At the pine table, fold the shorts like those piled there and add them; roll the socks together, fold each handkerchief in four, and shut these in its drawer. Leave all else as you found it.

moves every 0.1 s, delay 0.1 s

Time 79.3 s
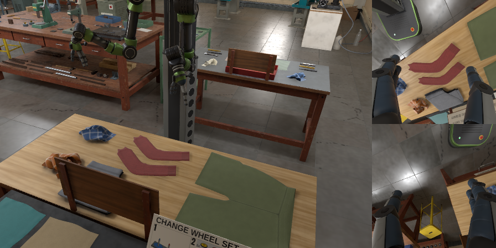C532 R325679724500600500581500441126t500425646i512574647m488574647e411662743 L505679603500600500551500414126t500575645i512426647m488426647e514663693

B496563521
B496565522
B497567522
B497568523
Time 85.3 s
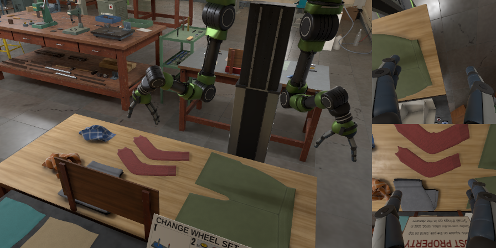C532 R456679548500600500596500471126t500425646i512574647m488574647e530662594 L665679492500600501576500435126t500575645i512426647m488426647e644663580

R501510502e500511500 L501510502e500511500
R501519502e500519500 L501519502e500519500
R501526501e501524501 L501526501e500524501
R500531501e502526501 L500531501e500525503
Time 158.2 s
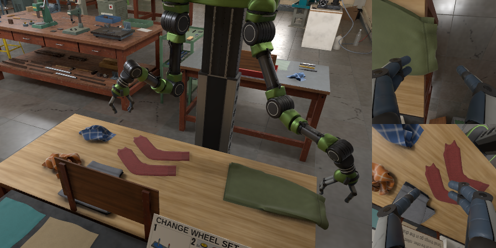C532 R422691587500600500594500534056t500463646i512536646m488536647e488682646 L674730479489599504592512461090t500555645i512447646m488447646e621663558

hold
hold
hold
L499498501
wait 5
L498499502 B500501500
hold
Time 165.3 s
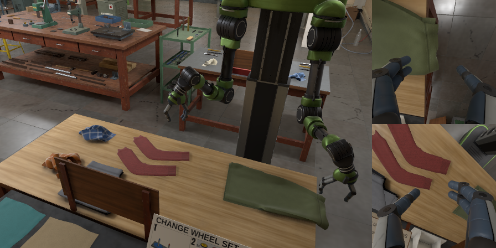C532 R497691569500600500594500534056t500463646i512536646m488536647e564682627 L673729480489599504592512461090t500555645i512447646m488447646e667680570

L478499506 B497518500
L479499506 B498517500
L478500507 B498517500
L478500506 B498517500
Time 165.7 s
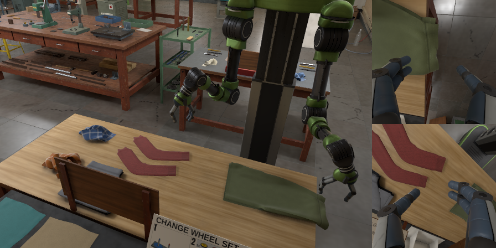C532 R505691567500600500594500534056t500463646i512536646m488536647e572682626 L673729479489599504592511461090t500555645i512447646m488447646e674680569

L478500506 B498517500
L478499506 B498517500
L478499506 B497518500
L479499506 B497518500
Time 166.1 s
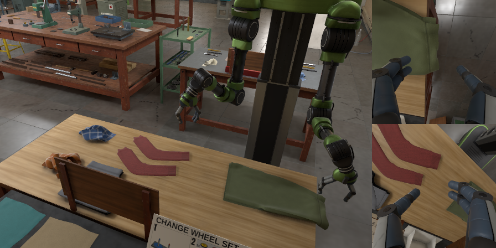C532 R512691565500600500594500534056t500463646i512536646m488536647e579682624 L672729480489599504592511461090t500555645i512447646m488447646e680680568

L480499506 B498517500
L479499506 B498517500
L478500505 B498517500
L479500505 B498516500
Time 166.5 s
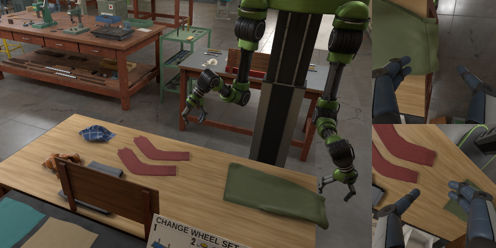C532 R520691563500600500594500534056t500463646i512536646m488536647e587682622 L673729480489599504592511461090t500555645i512447646m488447646e686680567

L480499506 B498516500
L479499506 B497517500
L480499506 B497517500
L480500506 B498516500
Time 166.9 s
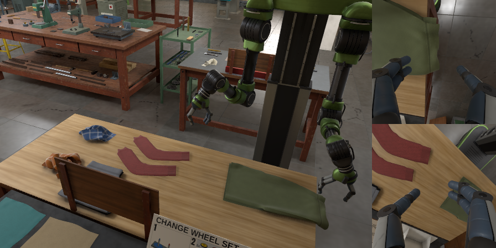C532 R526691562500600500594500534056t500463646i512536646m488536647e594682620 L672729480489599504592511461090t500555645i512447646m488447646e692680565

L481500505 B498515500
L480500505 B498515500
L480499505 B498516500
L480499506 B498516500
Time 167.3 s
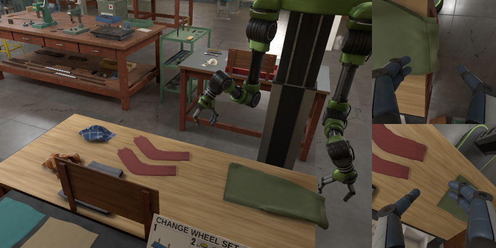C532 R533691560500600500594500534056t500463646i512536646m488536647e600682619 L672729480489599504592511461090t500555645i512447646m488447646e697680563

L482499505 B498515500
L482499505 B498515500
L482499505 B498515500
L482499505 B498514500
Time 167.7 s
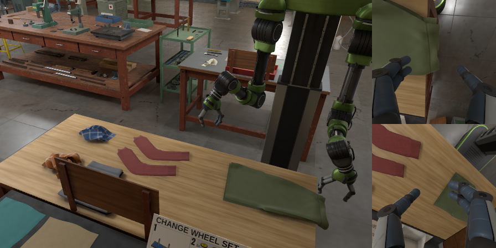C532 R540691558500600500594500534056t500463646i512536646m488536647e607682617 L672729480489599504592511461090t500555645i512447646m488447646e702680560

L482500505 B498514500
L482500505 B498514500
L483499505 B498514500
L484499505 B498513500
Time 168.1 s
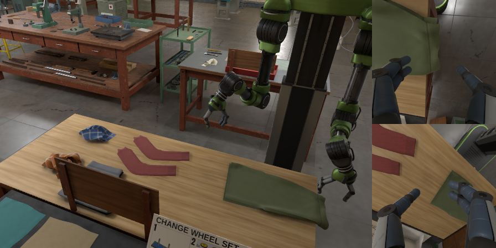C532 R546691557500600500594500534056t500463646i512536646m488536647e613682616 L672729480489599504592511461090t500555645i512447646m488447646e706679558

L484499505 B498513500
L484499504 B499513500
L484499504 B499513500
L485500504 B498512500
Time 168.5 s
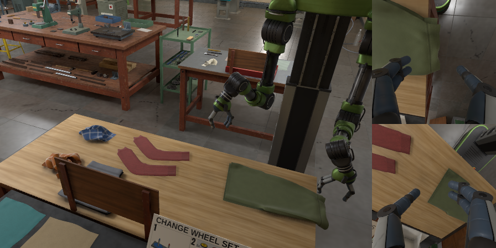C532 R552691555500600500594500534056t500463646i512536646m488536647e619682614 L672729480489599504592512461090t500555645i512447646m488447646e710679556

L486500505 B498512500
L486499505 B498512500
L486499504 B499511500
L487499504 B499510500
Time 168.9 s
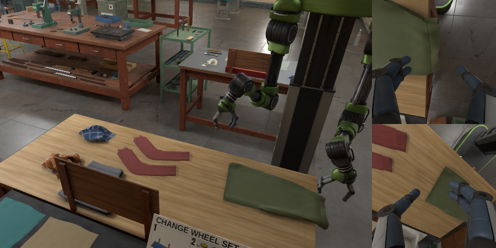C532 R557691554500600500594500534056t500463646i512536646m488536647e624682613 L671729480489599504592512461090t500555645i512447646m488447646e713678554

L487500503 B499510500
L487500504 B498511500
L488499504 B498510500
L489499504 B499509500
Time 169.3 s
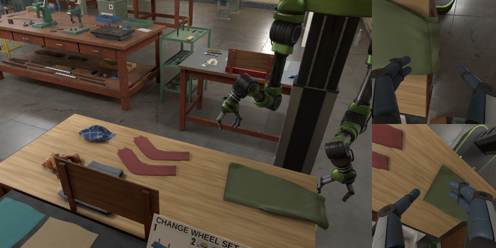C532 R561691553500600500594500534056t500463646i512536646m488536647e628682612 L671729480489599504592512461090t500555645i512447646m488447646e715678552

L489499504 B499509500
L489499503 B499509500
L490499502 B499509500
L491500503 B499508500
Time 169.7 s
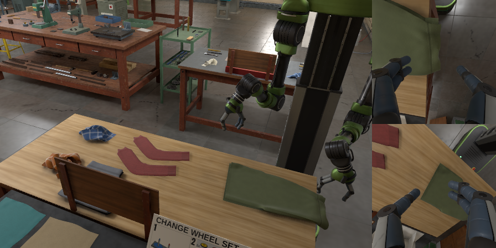C532 R565691552500600500594500534056t500463646i512536646m488536647e632682611 L671729480489599504592512461090t500555645i512447646m488447646e717677550

L491500503 B499507500
L491499504 B499507500
L491499503 B499507500
L493499502 B499507500
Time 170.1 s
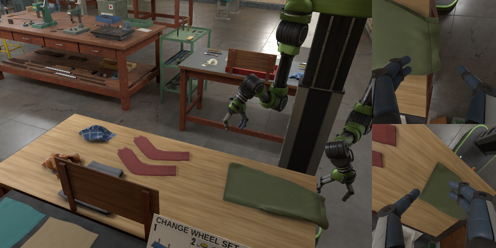C532 R568691551500600500594500534056t500463646i512536646m488536647e635682610 L671729480489599504591512461090t500555645i512447646m488447646e719677549

L493499502 B499506500
L494499502 B499506500
L494500503 B499505500
L495500503 B499505500
